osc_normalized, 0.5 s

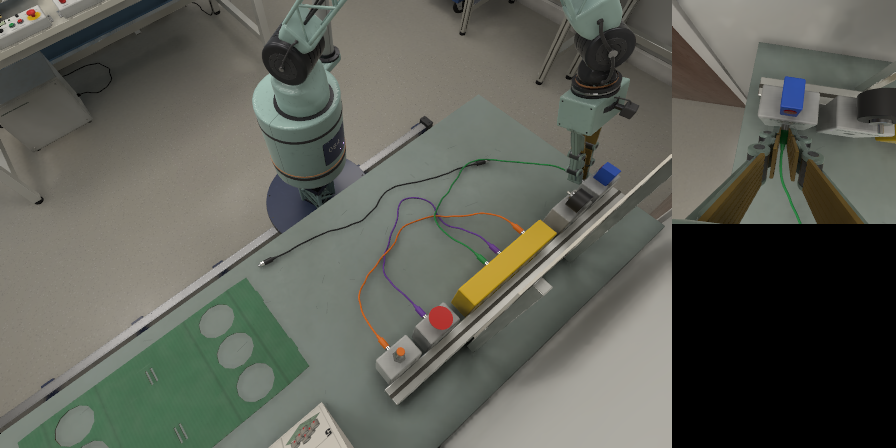R 842 87 75, 32 -11 -94, -32 -95 0, 12. Base. Camera 703 -707 953, -31 35 -88, 84 54 -8

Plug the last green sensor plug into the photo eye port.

[-0.026, 0.008, -0.002, -0.005, -0.001, -0.014, 0.74, 0.000, 0.000, 0.000]
